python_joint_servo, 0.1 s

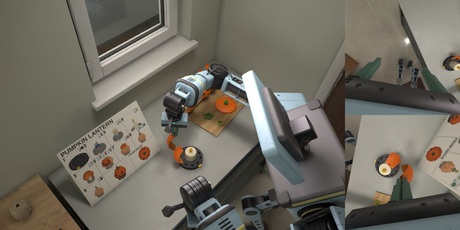R joints 126 48 -80 99 -85 103 150, 528 -263 193, 0 0 -100, 99 -14 0, 4. L joints 152 37 -95 96 -65 101 -119, 495 179 307, 0 0 -100, 0 -100 0, 110. Torso joints 335. Base. Camera 574 527 1262, -3 -64 -77, -100 5 -1
right.servo_j([2.205, 0.835, -1.394, 1.727, -1.483, 1.798, 2.622])
right.gripper.move(0.004)
left.servo_j([2.650, 0.642, -1.652, 1.677, -1.128, 1.755, -2.081])
left.gripper.move(0.110)
torso.move(0.335)
base.move(0.000, 0.000, 0.000)

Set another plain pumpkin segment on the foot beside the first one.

right.servo_j([2.178, 0.840, -1.398, 1.765, -1.495, 1.765, 2.714])
right.gripper.move(0.000)
